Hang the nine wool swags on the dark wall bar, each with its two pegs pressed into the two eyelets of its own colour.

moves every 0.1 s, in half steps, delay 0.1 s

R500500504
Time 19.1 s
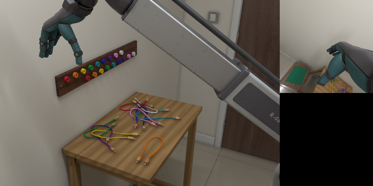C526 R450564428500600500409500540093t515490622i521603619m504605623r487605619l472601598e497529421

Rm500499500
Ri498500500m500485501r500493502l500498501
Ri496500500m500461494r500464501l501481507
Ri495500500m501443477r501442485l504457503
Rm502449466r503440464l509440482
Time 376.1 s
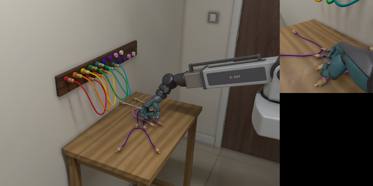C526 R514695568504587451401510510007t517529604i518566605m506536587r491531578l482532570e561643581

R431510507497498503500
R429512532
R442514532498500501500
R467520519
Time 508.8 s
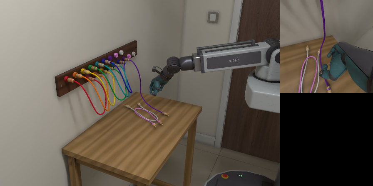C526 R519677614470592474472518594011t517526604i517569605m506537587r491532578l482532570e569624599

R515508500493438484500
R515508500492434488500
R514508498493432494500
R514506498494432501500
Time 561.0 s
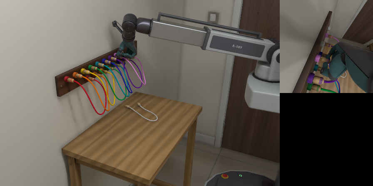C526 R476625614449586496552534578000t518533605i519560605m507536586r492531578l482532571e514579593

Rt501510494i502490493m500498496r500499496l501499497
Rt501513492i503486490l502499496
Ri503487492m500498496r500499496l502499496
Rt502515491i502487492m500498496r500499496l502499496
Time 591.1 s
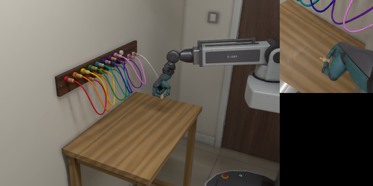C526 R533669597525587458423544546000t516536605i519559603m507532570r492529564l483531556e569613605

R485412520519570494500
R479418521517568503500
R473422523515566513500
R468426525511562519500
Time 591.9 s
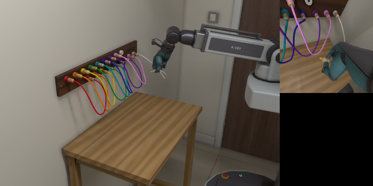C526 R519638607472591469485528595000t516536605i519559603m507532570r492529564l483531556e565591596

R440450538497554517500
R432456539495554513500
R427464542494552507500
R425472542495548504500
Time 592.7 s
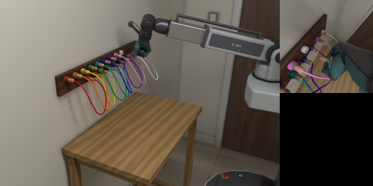C526 R492625621450586489539533586000t516536605i519559603m507532570r492529564l483531556e536581600

R472498517
R487500510t506526479i506476481m500500499
R495500504t505522483i505479485m500500498r499499497l500500498
Rt504518487i504483489m500499498
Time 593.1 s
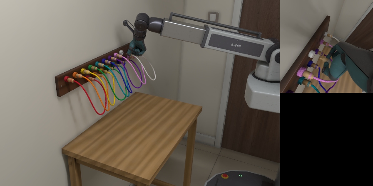C526 R487625624449586491542534584000t516536605i519559603m507532570r492529564l483531556e529580602

Rt503514490i503486491l500500499
Rm500500501r500501500l501500501
hold
hold
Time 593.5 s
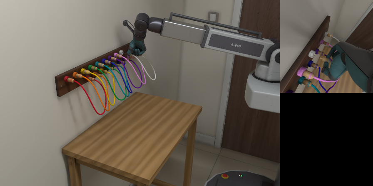C526 R487625624449586491542534584000t516536604i519560604m507532569r492528562l483531555e529580602

hold
Rt503514491m500501500l501500502
hold
hold
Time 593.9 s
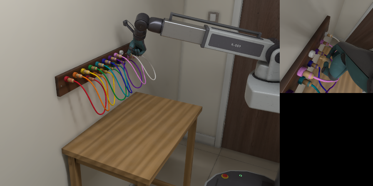C526 R487625624449586491542534584000t516536604i519559604m507532569r492529563l483531555e529580602

hold
hold
hold
hold
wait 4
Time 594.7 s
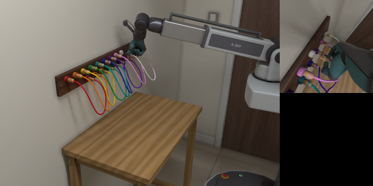C526 R487625624449586491542534584000t517536604i519560604m507532570r492529563l483531556e529580602

hold
Rt502514493i503485490
hold
hold
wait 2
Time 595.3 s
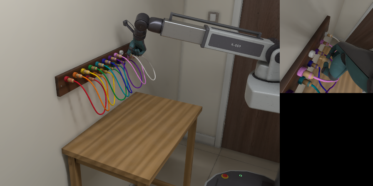C526 R487625624449586491542534584000t516535605i519559604m507533570r492529563l483531556e529580602

hold
hold
hold
hold
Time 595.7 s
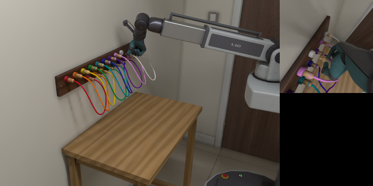C526 R487625624449586491542534584000t516535605i519559603m507533570r492529563l483531556e529580602

Rt503515491
hold
hold
R496500506501506502500
R491500509501514502500
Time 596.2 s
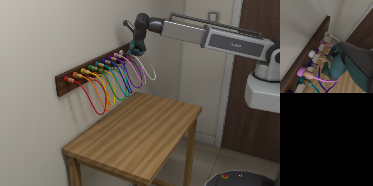C526 R487625624449586491542534584000t516535605i519559603m507533570r492529563l483531556e529580602

R486500508500520500500
R483500510500522500500
R484500509500516500500
R488500508
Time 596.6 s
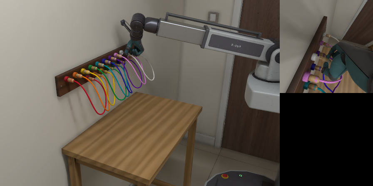C526 R484625626448585499553534577000t516535605i519559603m507533570r492529563l483531556e524580602

R490500507
R491500509
R493498508
R494498505
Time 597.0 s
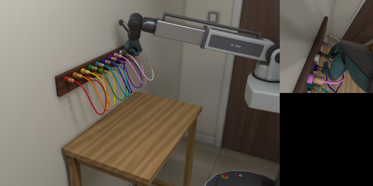C526 R482625627448585499555534577000t516535605i519559603m507533570r492529563l483531556e521580602

R495500504
Rt504517489i503485490
Rt504520487i503482487
Rt505522484i505480484
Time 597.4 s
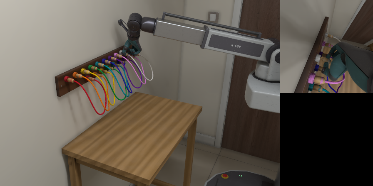C526 R482625627448585499554534577000t515535605i519559603m507533570r492529563l483531556e520580602

Rt505526481i505478481
R497500503500500500500t506528478i506476479
Rt507529476i506476478
Ri506476479
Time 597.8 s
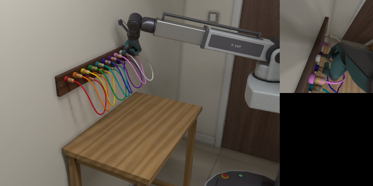C526 R482625627448585499555534577000t514535605i519558602m507533570r492529563l483531556e520580602

hold
hold
hold
hold
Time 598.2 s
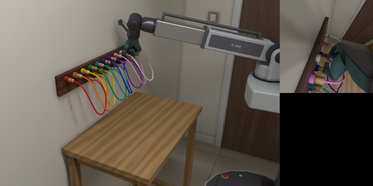C526 R482625627448585500554534577000t514536605i519558602m507533570r492529563l483531556e520580602

R496502506t509531471i507474476
R493504508500502500500
R493502510
R493498510t510531471
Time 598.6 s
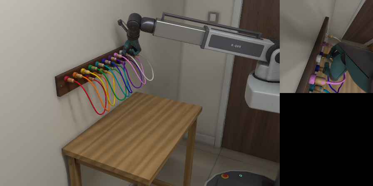C526 R481625627447585500555534576000t513536605i519558602m507533570r492529563l483531556e519580603

R494496507
R493496503
R492498501
R492502501
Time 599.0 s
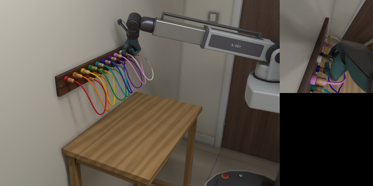C526 R481624628448585500555534576000t512537605i519558602m507533570r492529563l483531556e519579603

R493502503
R492500506
hold
hold
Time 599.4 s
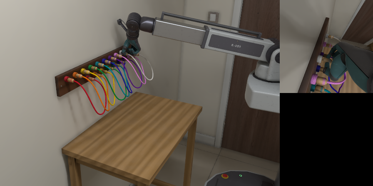C526 R481624628447585500555534576000t512537605i519558602m507533570r492529563l483531556e518579603

hold
R494500505
Rt509525479i505479484l500500501
Rt504510495i502492496r500500499
Rt500499500i500501500r501500500l501500500
Rr500500501l501500500
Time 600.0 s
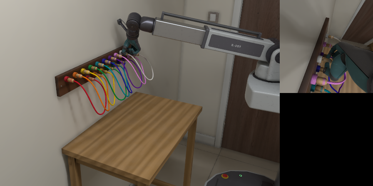C526 R481624628447585500555534576000t512537605i520559602m507533570r492529563l483531556e518579603

Ri499500500r499500500
Rt501499499r499500500
Rt501496500i500501500
Rt502492500i499506501m500500505r500500503l500499503
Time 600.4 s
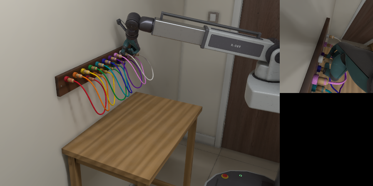C526 R480624628447585500555534576000t512535605i519561603m507533570r492529564l483531556e518579603

Rt504489500i498510501m500501511r500499505l500500509
Rt504494500i498507502m500501511r499501509l500500507
Rt503498499i499503501m499503510l499502509
Rt502501499m499503507l500502507
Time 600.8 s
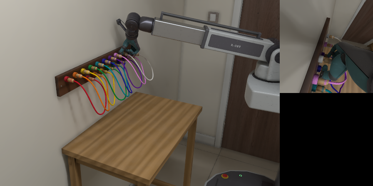C526 R480624628448585500555534576012t516525605i517570605m507533580r492529572l483530563e518579603

Ri500499500m500501503r500501503
R503500501m500501503r500501503l500501504
R504500500m500501502
R504500500r500501502
